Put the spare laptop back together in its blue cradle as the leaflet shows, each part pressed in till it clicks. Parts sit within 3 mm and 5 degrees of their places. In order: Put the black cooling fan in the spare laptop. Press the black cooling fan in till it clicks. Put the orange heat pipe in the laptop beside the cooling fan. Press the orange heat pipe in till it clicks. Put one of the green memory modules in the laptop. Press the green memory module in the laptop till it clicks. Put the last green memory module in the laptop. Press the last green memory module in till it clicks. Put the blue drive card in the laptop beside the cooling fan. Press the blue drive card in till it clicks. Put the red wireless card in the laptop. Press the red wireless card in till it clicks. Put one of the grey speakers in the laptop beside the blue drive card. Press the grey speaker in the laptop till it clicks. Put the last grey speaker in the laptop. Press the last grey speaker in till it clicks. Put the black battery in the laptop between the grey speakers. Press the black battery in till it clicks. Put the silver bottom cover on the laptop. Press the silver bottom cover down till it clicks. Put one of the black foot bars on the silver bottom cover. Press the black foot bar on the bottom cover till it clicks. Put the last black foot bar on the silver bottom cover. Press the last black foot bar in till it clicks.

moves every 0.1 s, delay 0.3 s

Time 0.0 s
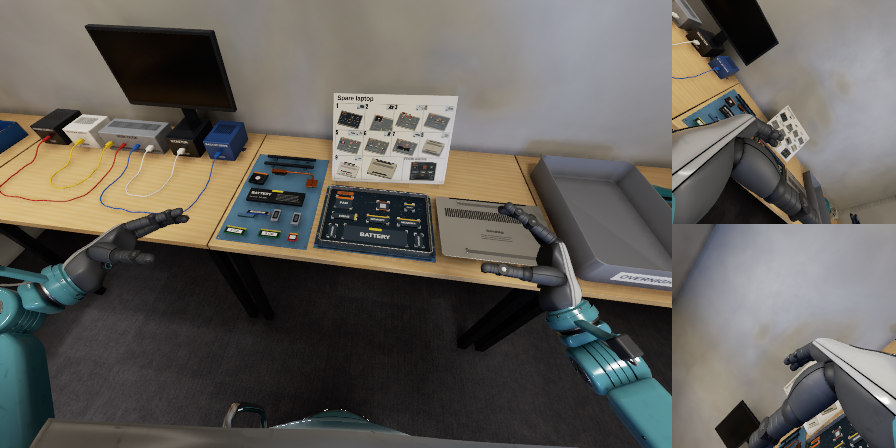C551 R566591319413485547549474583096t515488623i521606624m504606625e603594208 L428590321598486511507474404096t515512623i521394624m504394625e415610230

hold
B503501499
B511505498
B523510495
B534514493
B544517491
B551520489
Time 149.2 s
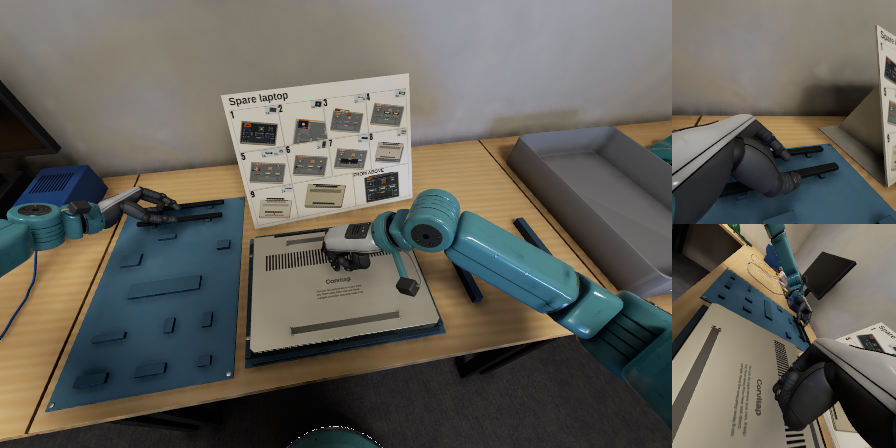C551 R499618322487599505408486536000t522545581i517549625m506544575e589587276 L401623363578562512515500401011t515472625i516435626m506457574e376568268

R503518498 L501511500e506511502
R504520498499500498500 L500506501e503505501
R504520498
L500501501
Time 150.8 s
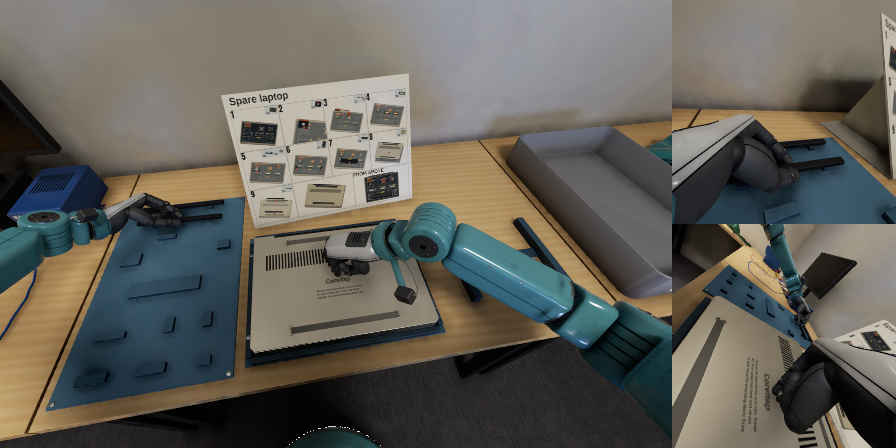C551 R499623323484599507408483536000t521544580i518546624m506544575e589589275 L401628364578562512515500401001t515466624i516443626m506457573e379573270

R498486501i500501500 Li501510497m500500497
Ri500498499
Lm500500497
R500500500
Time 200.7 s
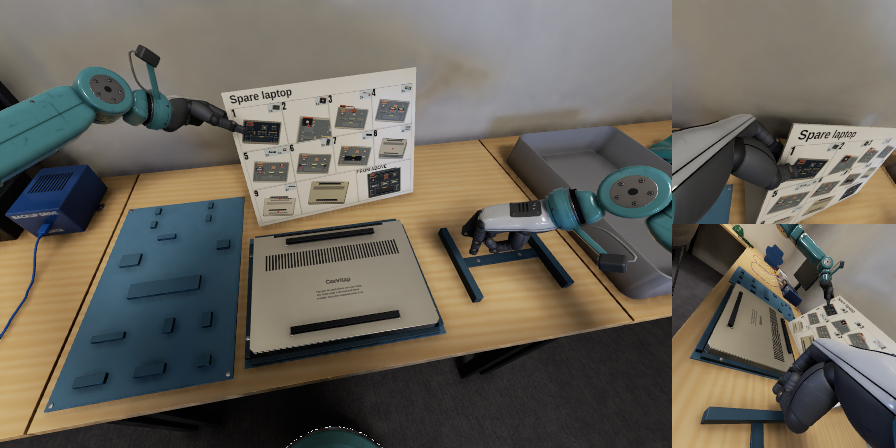C551 R564609325487599505408486536000t521544580i517548624m506544575e623567252 L449579383589545499518463409000t515461624i521449626m504448625e388550291

L499502504498501500500
L498503507496501499500
L497504509495501499500
L497504509495501499500
L497504509495501499500
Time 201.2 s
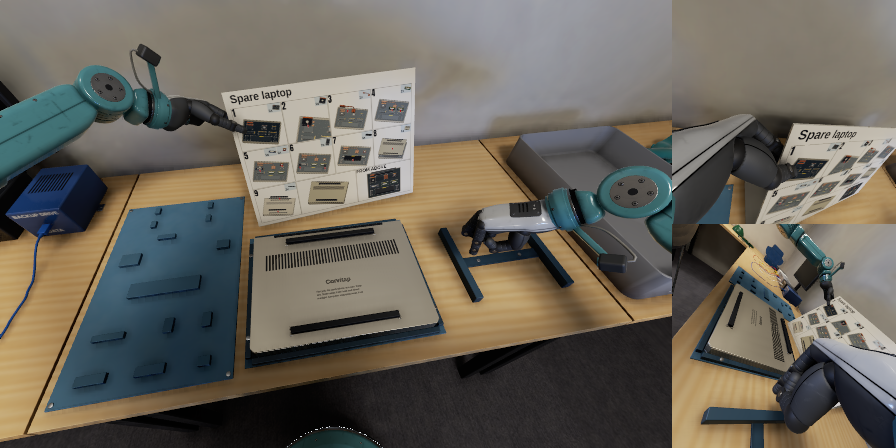C551 R564609325487599505408486536000t521544580i517548624m506544575e623567252 L449580384589545498518461410000t515461624i521449626m504448625e389550292

L497504508496501499500
L498503506497501499500
L499503504498501500500
L500501502499500500500
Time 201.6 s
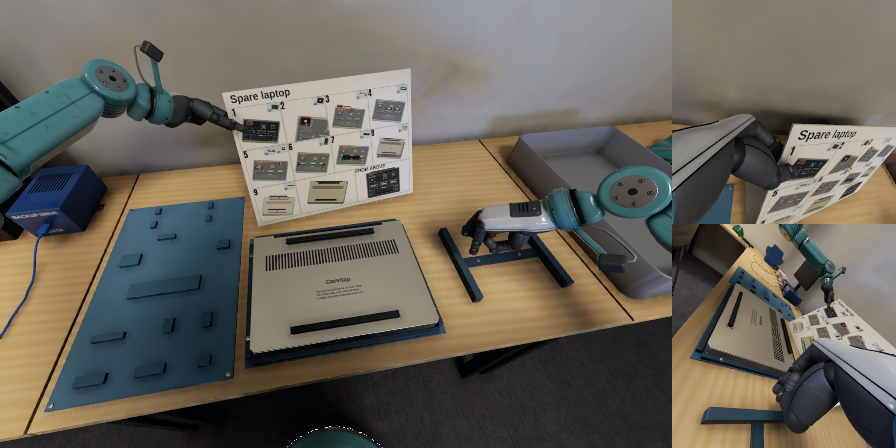C551 R564609325487599505408486536000t521544580i517548624m506544575e623567252 L447582387590543494516454413000t515461624i521449626m504448625e395550296

L500501501t501479491i499516493m500503498
L500500500t500493498i500506498m500501500
Lt500501500i501500500m500499500
Lt501501500i502499500
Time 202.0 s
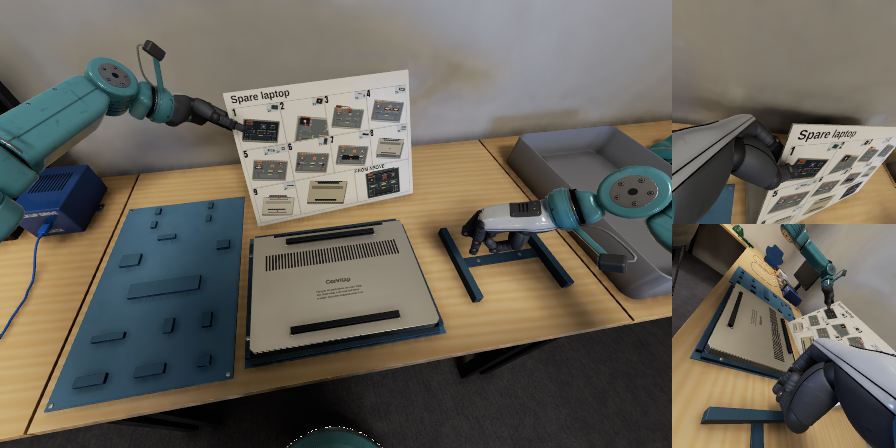C551 R564609325487599505408486536000t521544580i517548624m506544575e623567252 L447583389590542492515452414000t515461624i521449626m504448625e399550299

Lt501501500i501498500m500498500
Lt501501500i500498500m500497500
Lt501505499i500493499m500494500
Lt500511500i500486499m500489500
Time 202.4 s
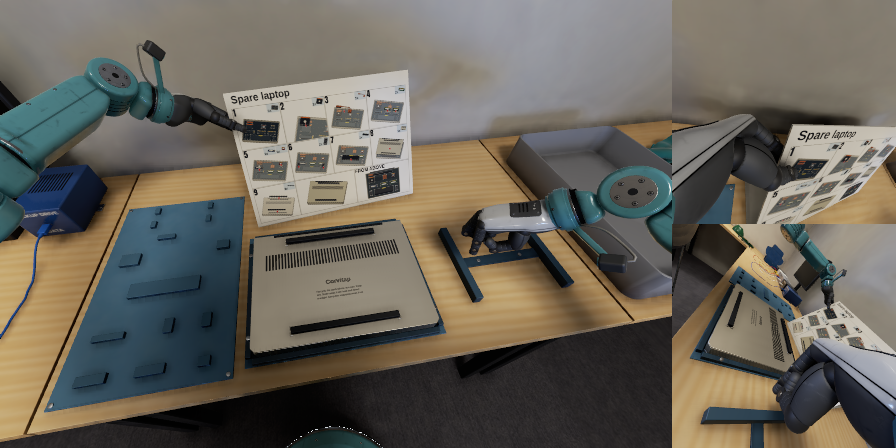C551 R564609325487599505408486536000t521544580i517548624m506544575e623567252 L447583389590542492515452414001t515463624i520447626m504447625e399550299

Lt500512500i501485499m500487500
Lt500508500i501490500
Lt500503500
hold
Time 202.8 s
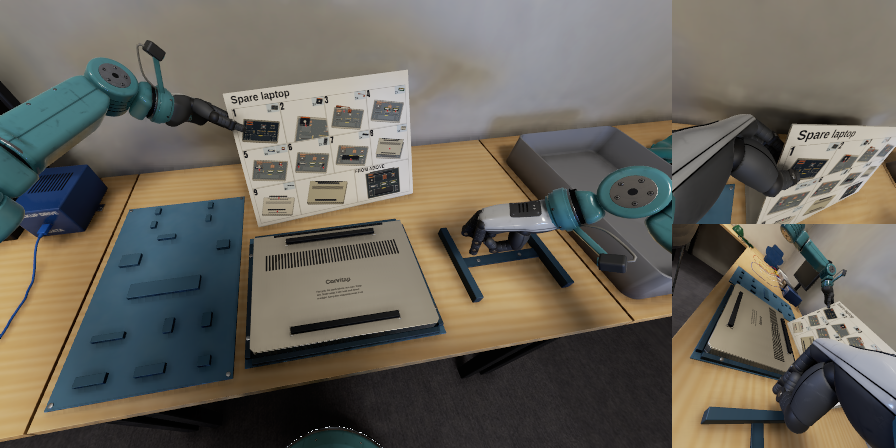C551 R564609325487599505408486536000t521544580i517548624m506544575e623567252 L447583389590542492515452414017t515470624i520437625m504438625e399551299

hold
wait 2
L490498499
R499500500 L479495498
R492500503 L468491497
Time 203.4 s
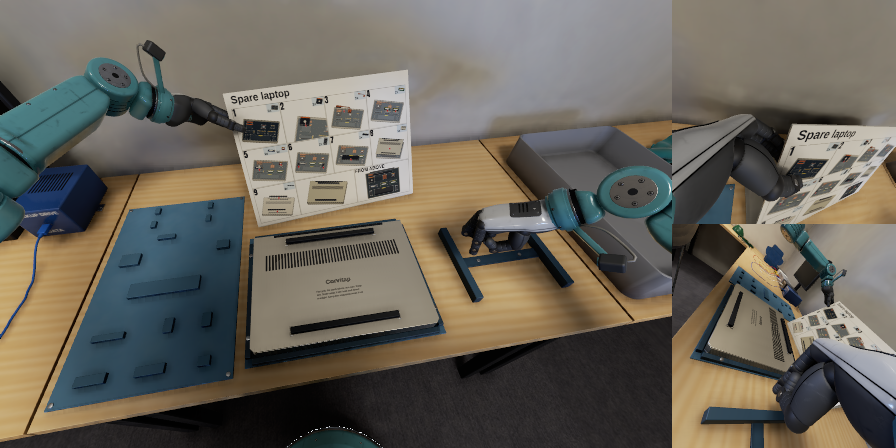C551 R564609325487599505408486536000t521544580i517548624m506544575e623567252 L447583389590542492515452414030t515475624i521430625m504431625e399551299

R482500506 L462490495
R471500510e488507518 L461492485501501501500e478494485
R462500513e483509524 L464496473502501502500e463497471
R453500515e476512530 L472500460505501503500e452501456
